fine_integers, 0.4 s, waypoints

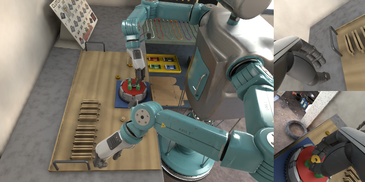R 429 21 966, -2 -3 -100, -21 98 -2, 17, tips 15 30 125, 25 61 126, 7 63 125. L 537 419 970, 0 0 -100, -91 -42 0, 21, tips 15 -29 125, 23 -64 126, 7 -65 126. Base. Camera 508 676 1552, -8 -69 -72, -100 4 8
42900,2064,96650,3285,-30977,414,1682,1507,2998,12460,2487,6092,12583,676,6267,12514,53735,41877,96984,-26433,16944,59,2081,1513,-2874,12479,2345,-6436,12578,689,-6475,12559,0,0,0

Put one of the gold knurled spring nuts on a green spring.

42819,1982,96540,-8357,-30101,490,195,1873,4480,12070,2231,5047,12189,642,5897,12391,53728,41840,97025,-26428,16940,59,2125,1507,-2886,12479,2342,-6438,12576,686,-6394,12554,-3,4,0
